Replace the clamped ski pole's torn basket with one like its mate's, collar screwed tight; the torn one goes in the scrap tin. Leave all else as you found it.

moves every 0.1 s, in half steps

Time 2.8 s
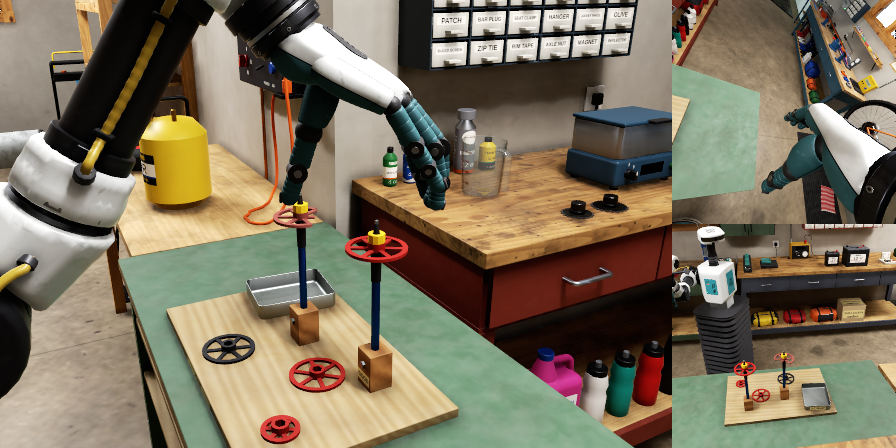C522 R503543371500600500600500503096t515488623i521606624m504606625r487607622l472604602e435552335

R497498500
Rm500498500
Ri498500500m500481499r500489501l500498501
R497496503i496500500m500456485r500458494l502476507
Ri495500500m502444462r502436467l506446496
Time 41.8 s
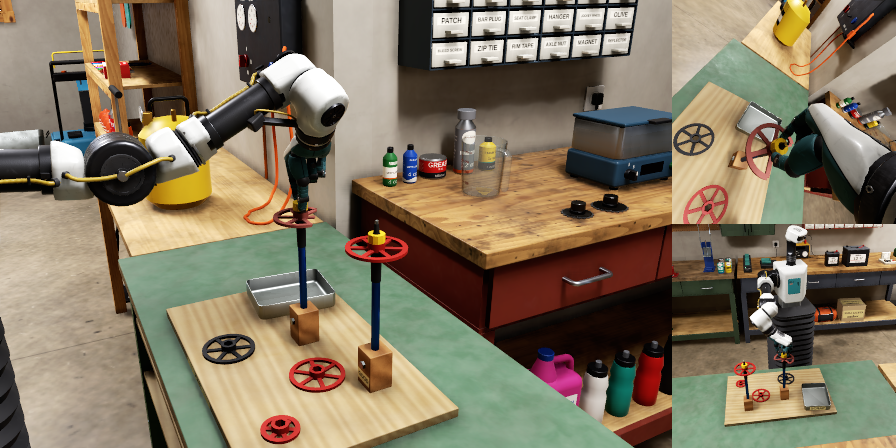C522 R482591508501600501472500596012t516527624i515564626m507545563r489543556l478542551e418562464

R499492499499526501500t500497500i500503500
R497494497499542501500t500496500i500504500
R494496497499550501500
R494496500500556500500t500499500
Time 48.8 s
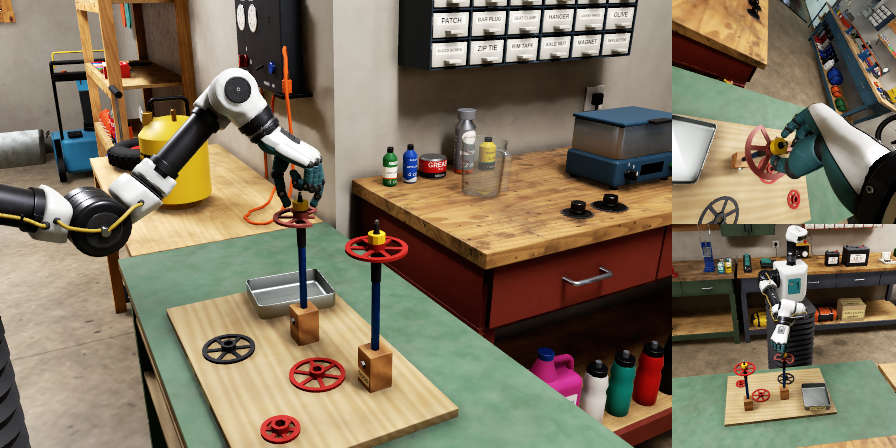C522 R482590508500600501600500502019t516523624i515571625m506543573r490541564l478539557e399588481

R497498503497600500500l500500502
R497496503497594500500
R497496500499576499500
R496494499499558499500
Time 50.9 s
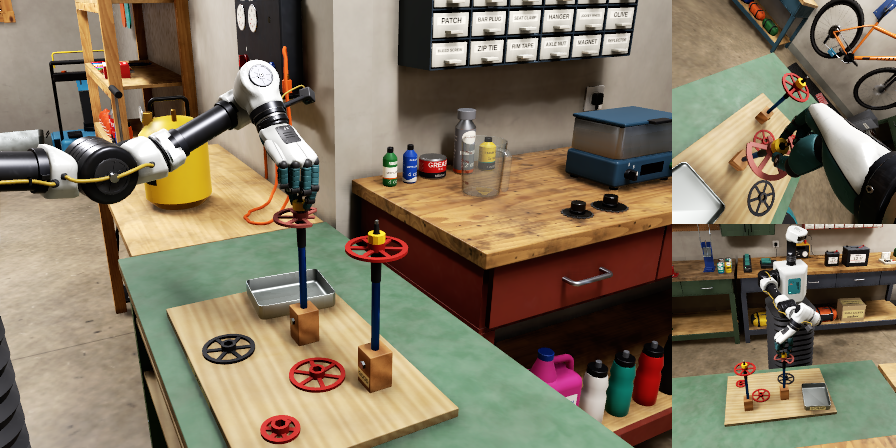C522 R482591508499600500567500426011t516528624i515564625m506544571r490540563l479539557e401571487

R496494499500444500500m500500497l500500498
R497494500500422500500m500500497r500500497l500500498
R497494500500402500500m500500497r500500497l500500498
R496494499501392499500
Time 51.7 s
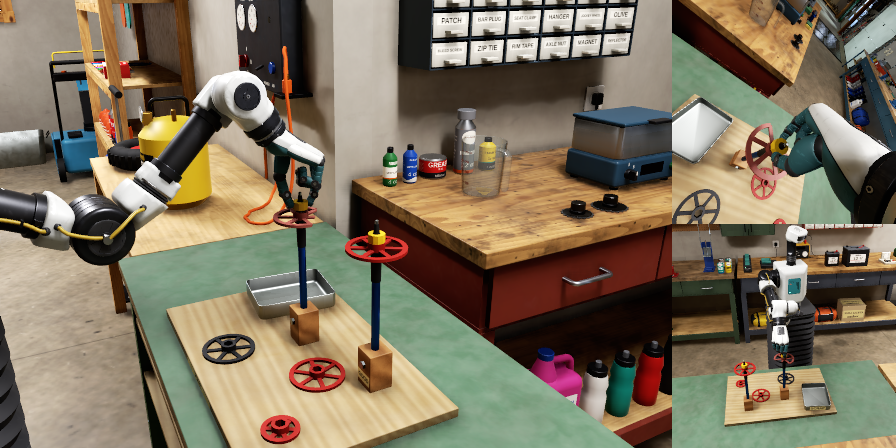C522 R482591508499600499592501540011t516528624i515564625m507544565r490541557l479540553e403590473

R496492499501384499500m500501498r499501499l500501499
R499492499501384501500
R499490499501390501500
R497490497501414501500t499517495r500501499l500501499
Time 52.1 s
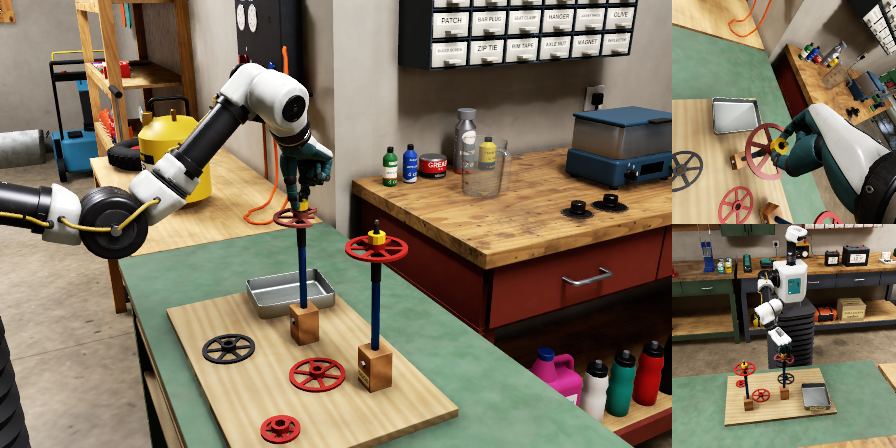C522 R482590508500600499533501595012t517528624i515564625m507545563r490542557l478541552e413581463

R496490499501436501500
R499490499501448501500
R499490499500450500500
R497490497500462500500
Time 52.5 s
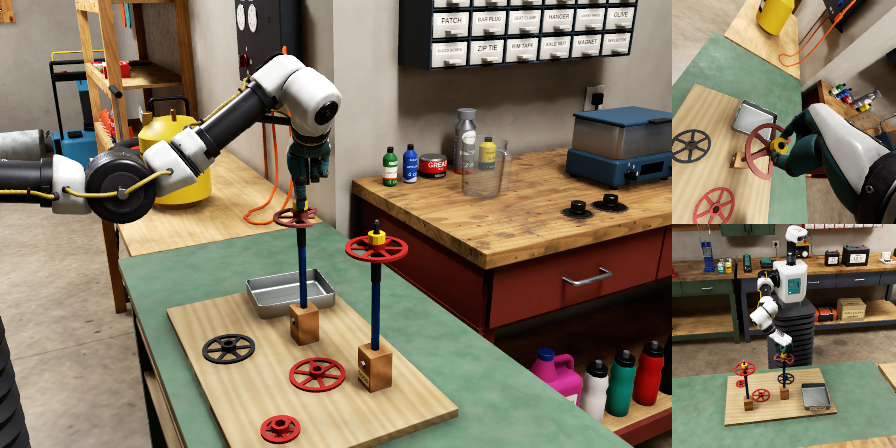C522 R482590508500600500486500599012t517528624i515564625m507545563r490543556l478542551e418566464

R496490499500480500500
hold
hold
R494496500500500500500t497517495
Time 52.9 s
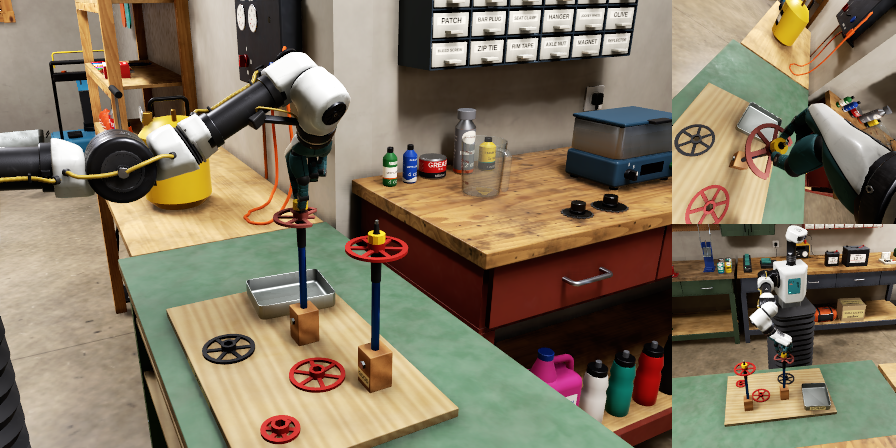C522 R482590508500600500473500596012t517528624i515565625m507545563r490543556l478542551e418561464

hold
hold
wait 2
R496496502500500500500
hold
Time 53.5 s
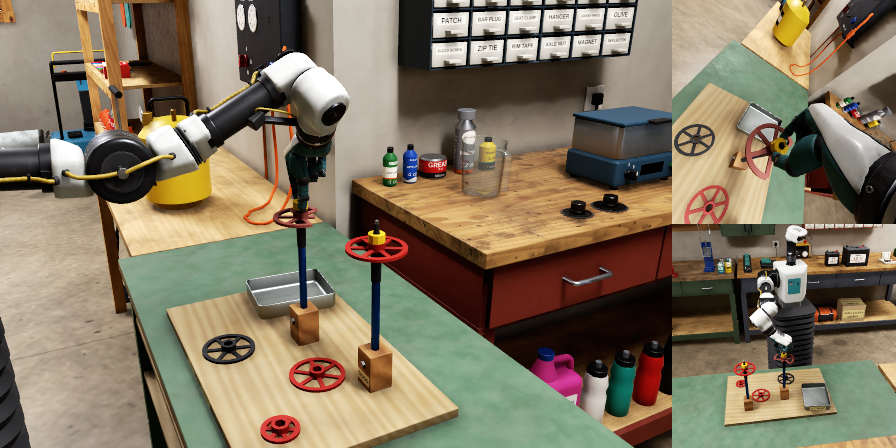C522 R482591508500600501472499596012t516528624i515564625m507545563r490543556l478542551e418561464

hold
hold
R497494500499502501500t498513496i502486496
R499490499497508500500t500504499i501495499
R499490499499524499500t500499500i500501500
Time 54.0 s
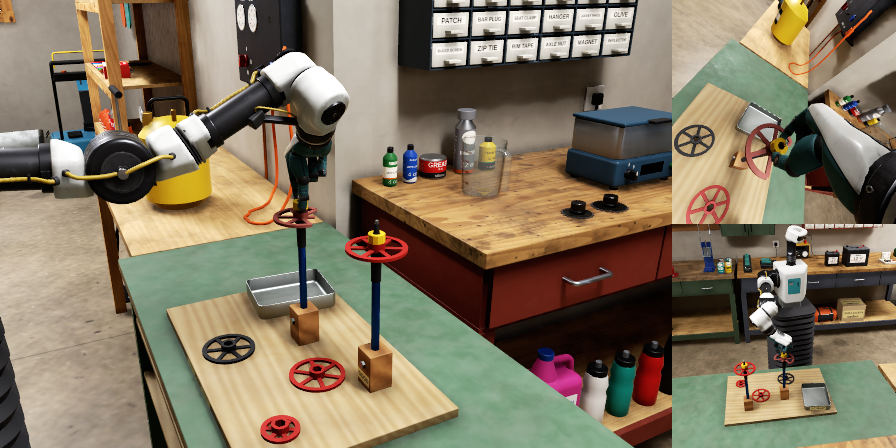C522 R482590508500600500476500597013t516527624i515565625m507545563r490543556l478542551e418561464

R499492499500540500500t500497500i500503500
R496494499499550501500t500496500i500504500
R496496499499556501500
R494498500500570500500t500498500
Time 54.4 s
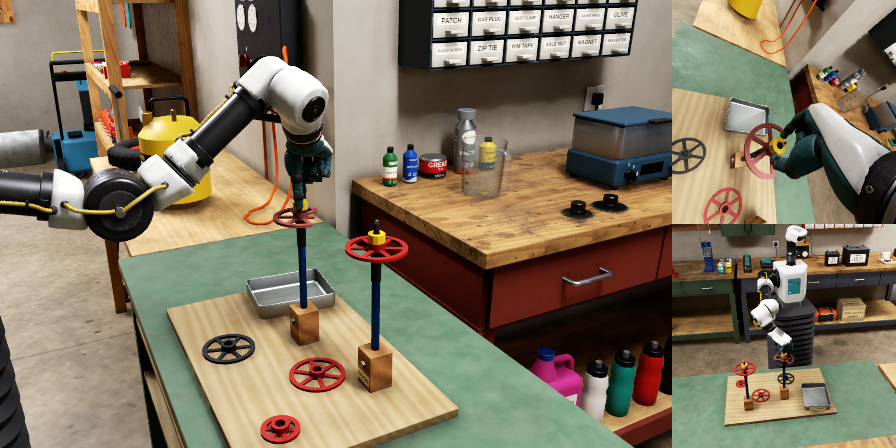C522 R482590508500600500512500599019t516523624i515569625m507545563r490543556l478542551e416575463

R494498500500590500500i500502500m500499505r500500503l500498503
R494498500500600500500m500499506r500499504l501497505
R496498502500600500500m500500506r500498507l500498503
R497498503497600500500m500500506r500499504l501499505
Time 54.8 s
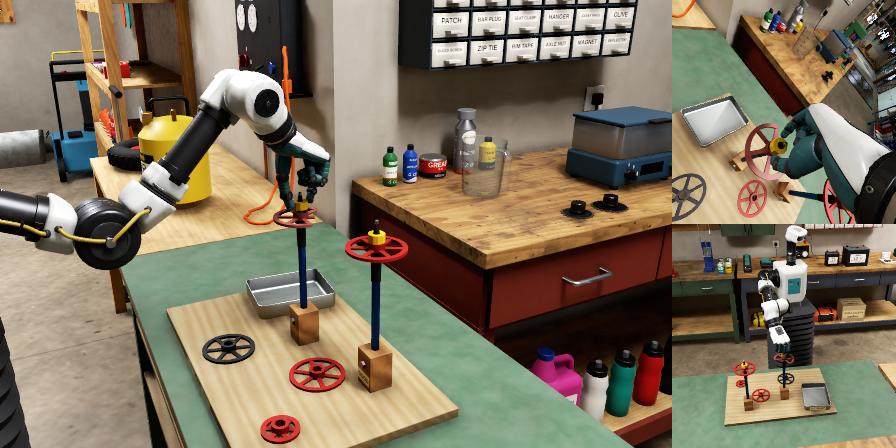C522 R482590508500600501574500568020t516523624i515571625m507544569r490541561l478540555e407589467

R497498503497600500500m500500505r500500504
R497498500499602499500t499500500m500500502r500500502l501499504
R497500500497600500500m499500502r500500502l500500502
R497498500497600500500r500500502
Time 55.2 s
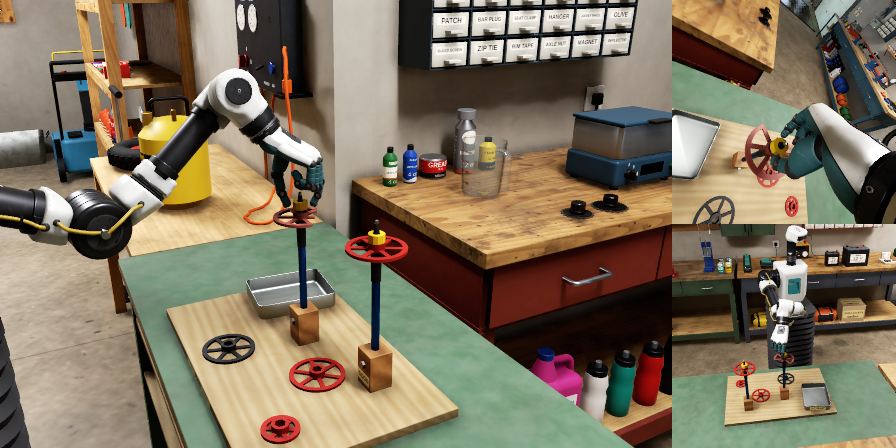C522 R482590508499600501600500502020t515523624i515571625m506544573r490541564l479539559e400589479

R496496502497600500500r500500502l500500501
R496498502497600500500m500500501r500499501
R497496503499596499500r500499501
R497496500499578499500
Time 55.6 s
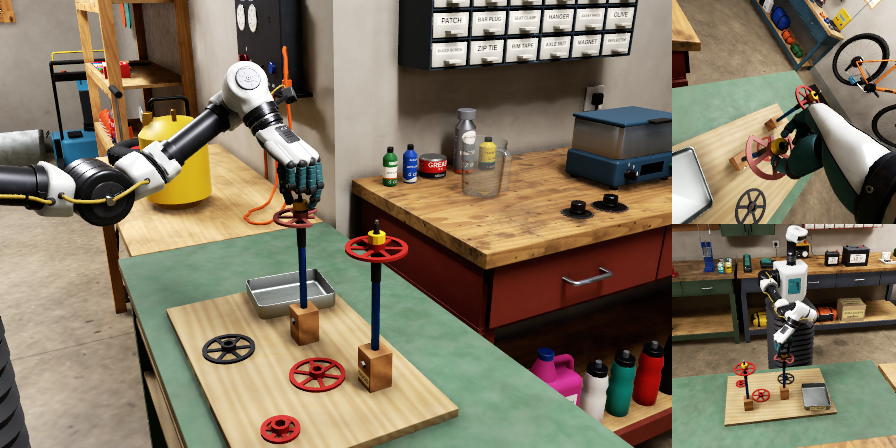C522 R482590508500600500578500437020t515523624i515571626m506544574r490540566l478539560e399578486

R497496500500558500500
R497496500500548500500
R497496500500544500500
R496496499500536500500
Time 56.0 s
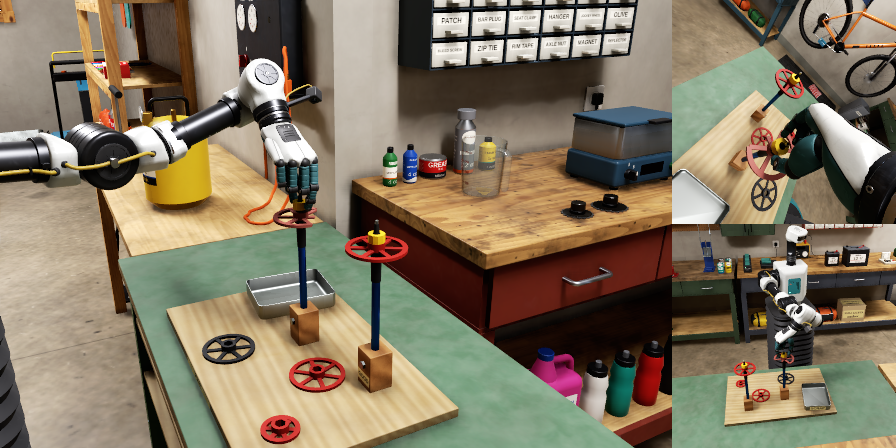C522 R482590508500600500555500416020t515523624i515571626m506544574r490540566l478539560e402563488

hold
R496496499500506500500
hold
hold
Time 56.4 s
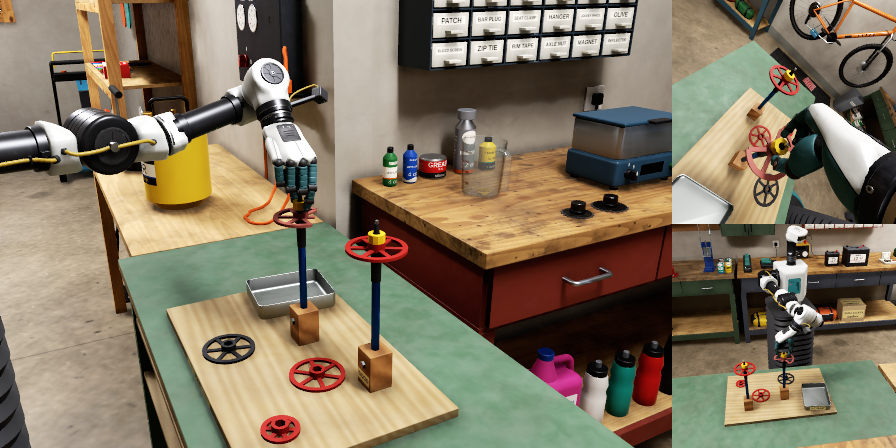C522 R482590508499600500547500412020t515523624i515571626m506544574r490540566l478539560e403557488

hold
Rt500505500i499495500
hold
R496496499501498499500i500495500
Rt500501500i500494500
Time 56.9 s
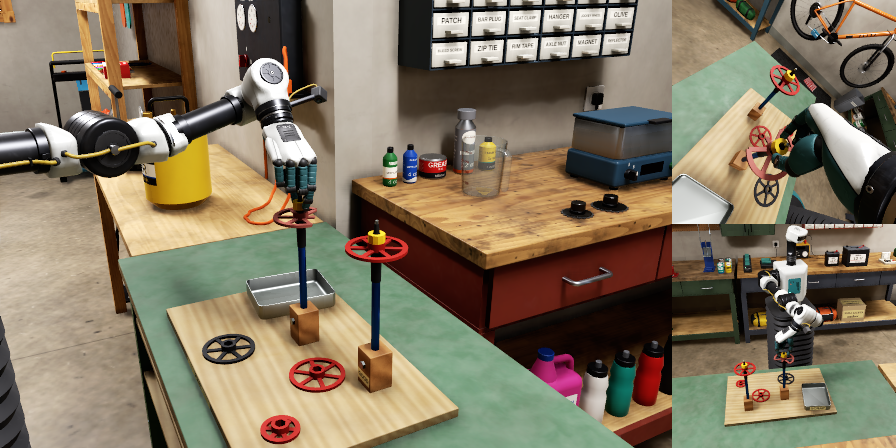C522 R482590508500600500548500412014t515526624i515567626m506544574r490540566l478539560e403558488

R496498499500498500500t500499500i501494500
R497496500500494500500t501504499i501495499
R496496502500478500500t501513497i502489496m500500498r500500498l500501498
R494496503500462500500t502520495i503483494m500500497r500500497l501500497
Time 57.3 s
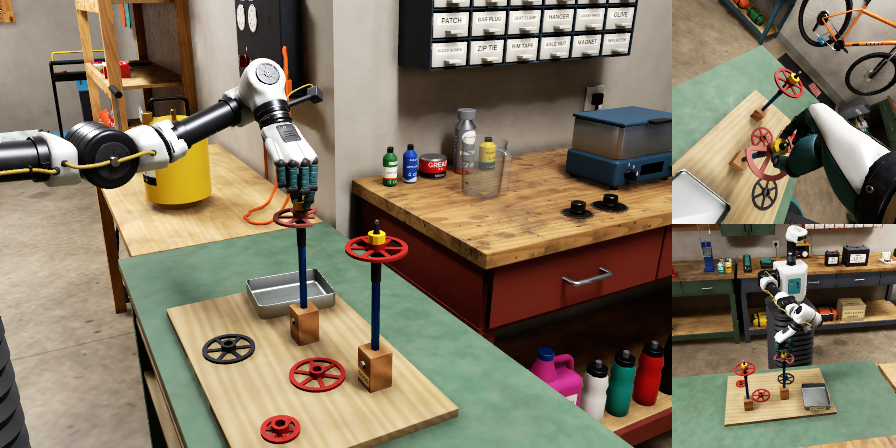C522 R482590508500600500557500418012t516527624i516565625m506544573r490540565l478539559e402563488

R494496500500454500500t501517496i502485495l501501497
R496496499499452499500t500509498i501491498m500500497r500500497l501501497
R496496499499444499500t499507498i500492498m500500497r500500497
R496496499500422500500m500500497l500500498
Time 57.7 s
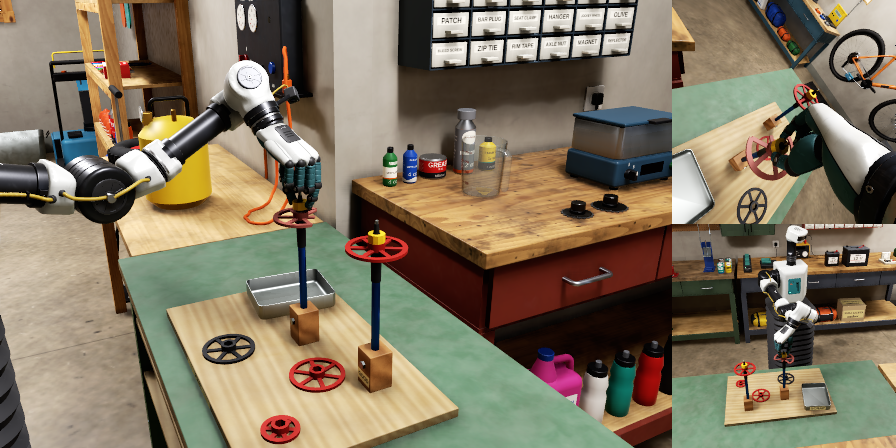C522 R482590508500600500584500446012t517528624i515566626m506544569r490540561l479540555e399577486

R496496499501402501500t498507498m500500497r500500497l500500498
R496494499500392500500t499509498i502489497m500500497l500500498
R497494497500388500500t498511497i502487496m500500497r500501497l500501498
R499494499500386500500t498513497i502486496m500500497l500501498
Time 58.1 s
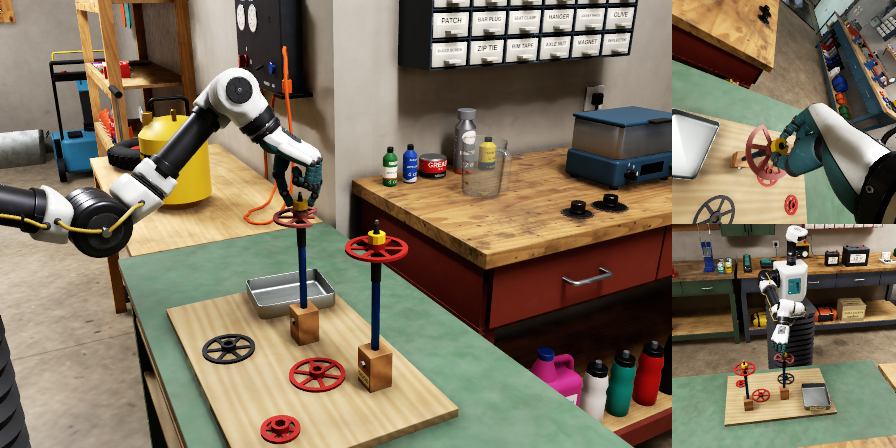C522 R482590508499600500600501509012t517528624i515565626m506544566r490540559l479540553e400589479

R499494499501384499500t498514496i502484495m500500497r500501498
R497494497501384499500t499517495i503483494m500501498l500501498
R497492497501384501500i503482494m500501498r499501499
R499492499501384501500
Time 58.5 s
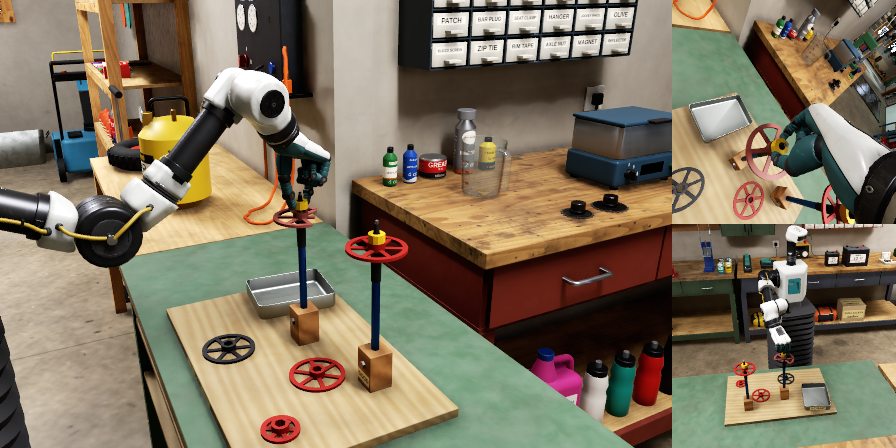C522 R481590508500600499551501586012t517528624i515565625m506545563r490541557l478542551e408587467

R499492499501390501500t498517495r499501499
R499492499501412501500
R499492499501436501500
R499492499501448501500
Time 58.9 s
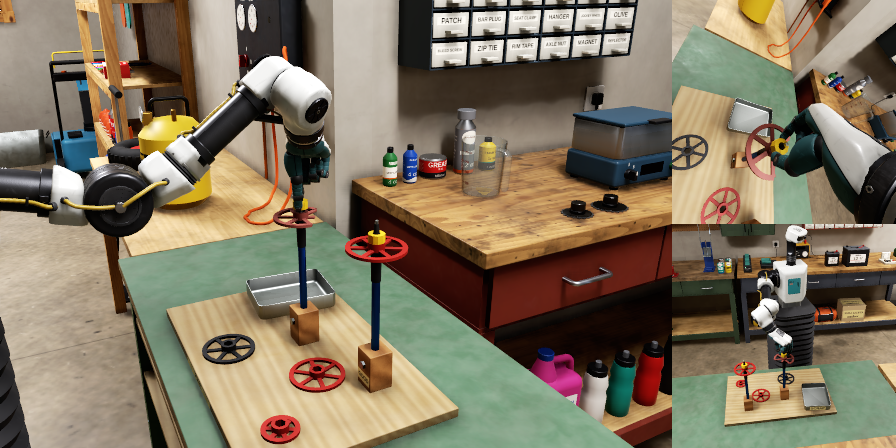C522 R481590508500600499495501600012t517528624i515565625m506545562r490542556l478542551e416574463

R500492497501452501500
R499490499500462500500
R499490499500480500500
hold
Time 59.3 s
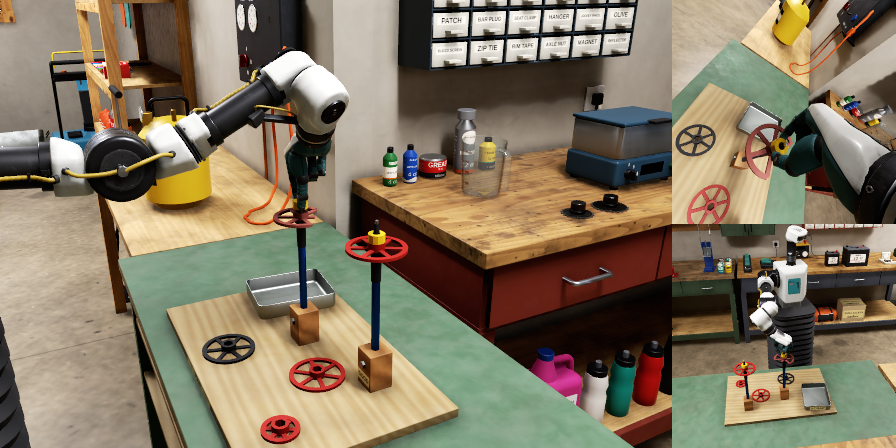C522 R482590508499600500473500596012t517528624i515565625m506545562r490542556l478542551e418561464

hold
R499492499
R496496499500500500500
Rt496517495r500501500
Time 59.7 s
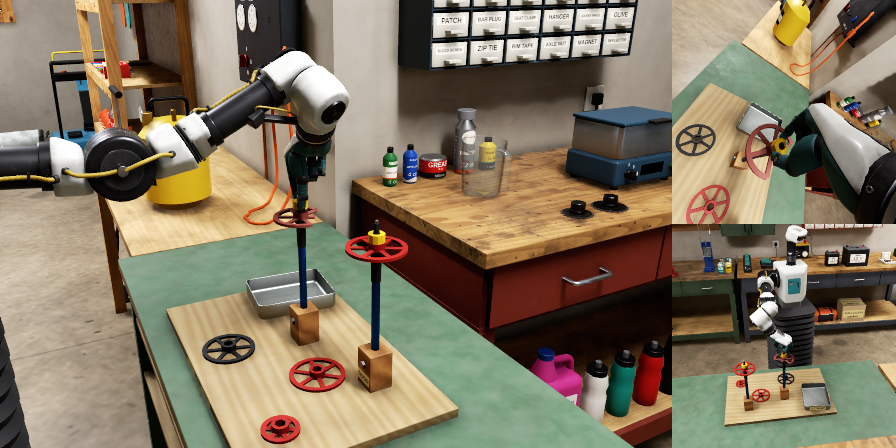C522 R481590508500600500472500596012t517528624i515565625m506545562r490542556l478542551e418560464

R497496500
hold
R497496500500500500500
hold
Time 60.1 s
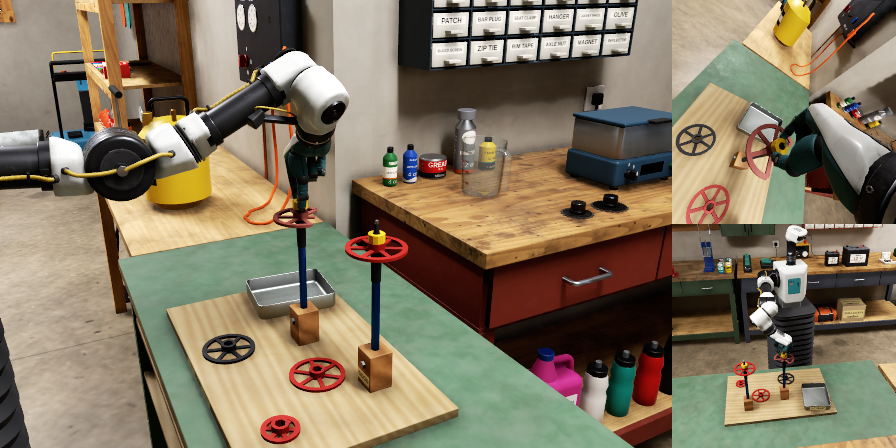C522 R481590508500600500472500596012t516528624i515565625m506545562r490543556l478542551e418560464

hold
R497496500
Rt498512496i502487496
R499494499500504500500t499504499i500496499
R500490500500510500500t500499500i500501500
R501492499500526500500t500497500i500503500
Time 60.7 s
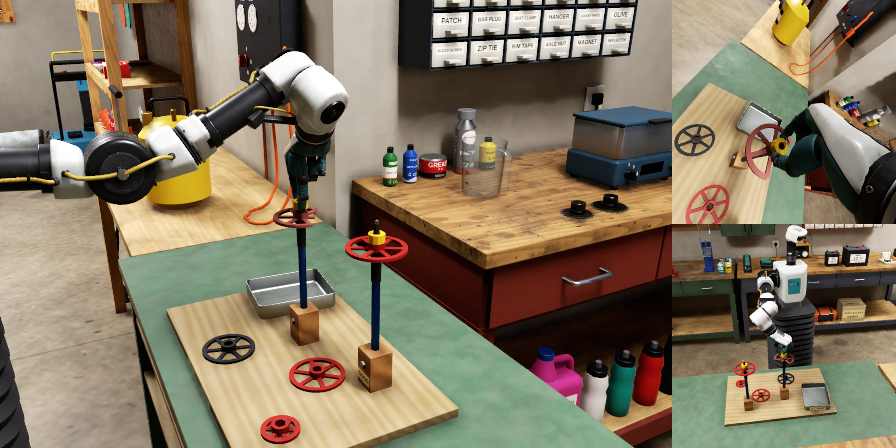C522 R481590508500600500473500596013t516527624i515566625m506545562r490543556l478542551e418562464

R499492499500542500500t499496500i500504500
R494496497499550501500
R494496500499556501500i500503500m500500501r500500501l500500501
R494496503500572500500m500499505r500499502l500498504
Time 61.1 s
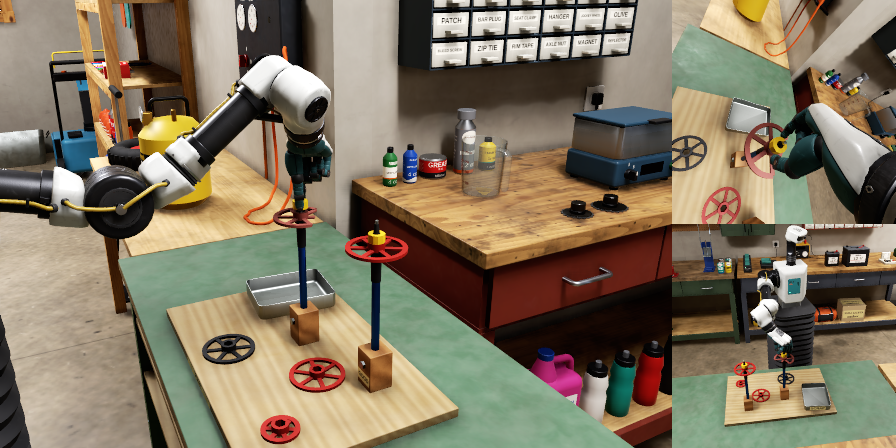C522 R482590508500600500503500600019t516523624i515570625m506545562r490543556l478542551e415576463

R494498503500590500500m500498507r500498506l500499503
R496498502500598500500m500498507r500499504l500499504
R497496500500600500500m500500507
R497496500499600499500m500500505r500500502l501498504
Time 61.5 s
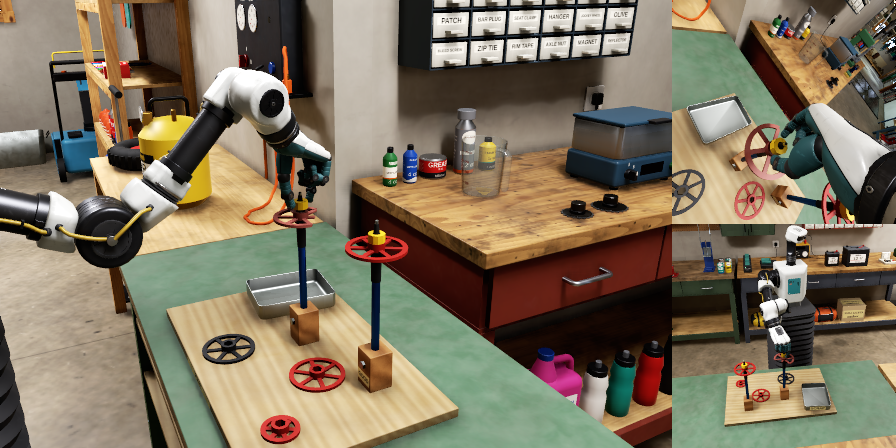C522 R482590508499600500569500572019t516523624i515571625m506543571r490541561l478541555e407588468

R497498500499600499500m500500502
R497498503497602500500m500500502r500500502l501499503
R496498502499602501500t499500500r500500502
R496496502497602500500r500500502l500500502
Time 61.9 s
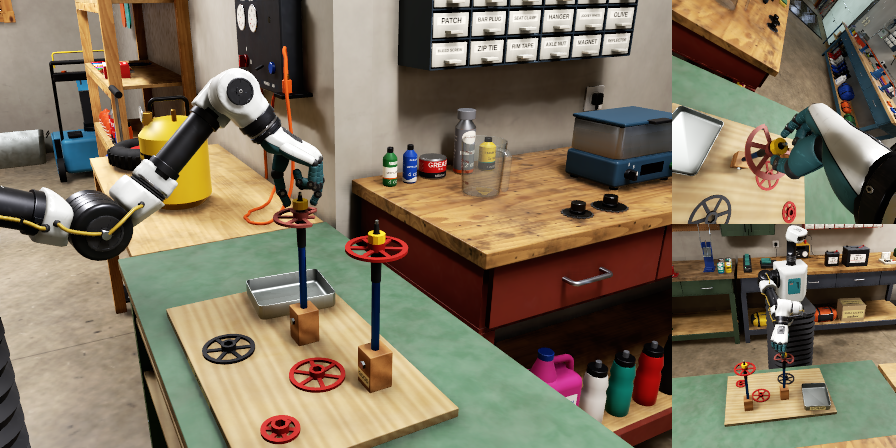C522 R482590508499600501598501518019t516523624i515571625m506543573r490541563l478539558e400589479

R497498500497600500500r500500502
R499498501497598500500
R499496501499594499500r500499501
R497494500499576499500l501500500
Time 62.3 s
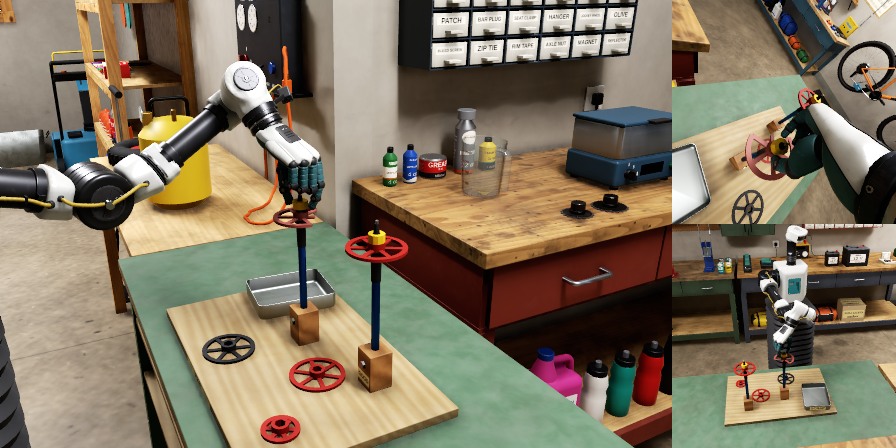C522 R482590508499600500586501449019t515523624i515571625m506543574r490541565l478539560e400577486

R496496499499558499500
R497496500500546500500
R496496502500544500500
R496496499500534500500
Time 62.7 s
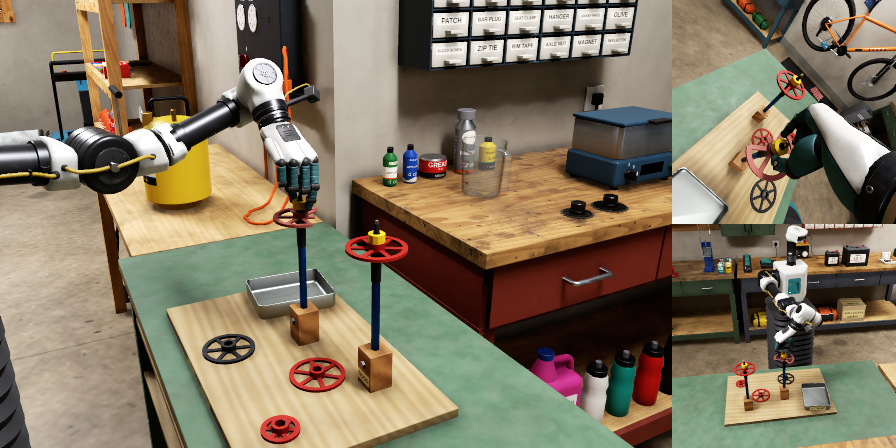C522 R482590508500600500554500416019t515523624i515571625m506543574r490540566l479539560e402563488

R496498499500518500500
hold
hold
hold
